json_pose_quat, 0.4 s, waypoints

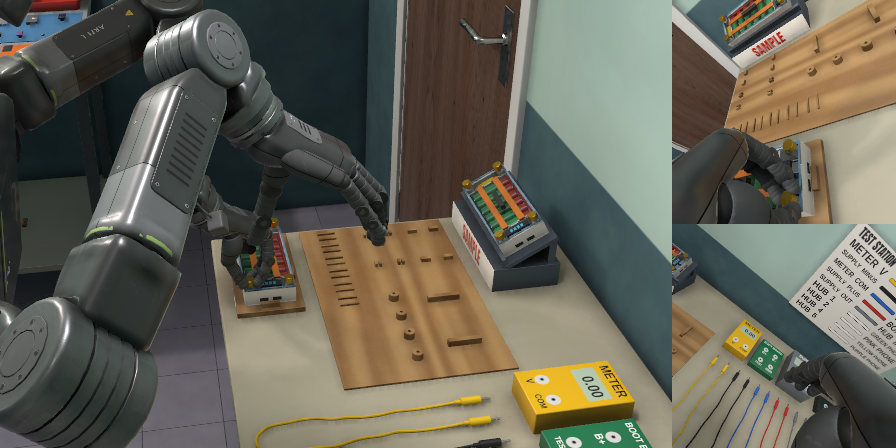R 434 -229 358, 0 0 -100, 100 0 0, 96, tips 15 -12 123, 21 106 124, 4 106 125, -13 107 122, -28 104 102. L 395 139 51, -1 0 -100, -92 -39 1, 4, tips 16 -39 123, 23 -58 124, 5 -58 123, -9 -40 60, -21 -40 55. Base. Camera 300 -1028 856, 16 84 -52, 98 -19 0
{"right": {"position": [0.434, -0.229, 0.358], "rotation": [0.000, -0.707, -0.707, -0.001], "gripper": 0.096, "thumb": [0.015, -0.012, 0.123], "index": [0.021, 0.106, 0.124], "middle": [0.004, 0.106, 0.125], "ring": [-0.013, 0.107, 0.122], "little": [-0.028, 0.104, 0.102]}, "left": {"position": [0.395, 0.139, 0.051], "rotation": [0.005, 0.832, -0.554, -0.003], "gripper": 0.004, "thumb": [0.016, -0.039, 0.123], "index": [0.023, -0.058, 0.124], "middle": [0.005, -0.058, 0.123], "ring": [-0.009, -0.040, 0.060], "little": [-0.021, -0.040, 0.055]}, "base": [0.000, 0.000, 0.000]}

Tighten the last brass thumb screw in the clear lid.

{"right": {"position": [0.434, -0.228, 0.358]}, "left": {"position": [0.394, 0.142, 0.052], "rotation": [0.003, 0.505, -0.863, 0.000], "gripper": 0.000, "thumb": [0.017, -0.063, 0.112], "index": [0.021, -0.046, 0.120], "middle": [0.006, -0.048, 0.120], "ring": [-0.010, -0.041, 0.057], "little": [-0.021, -0.041, 0.051]}}
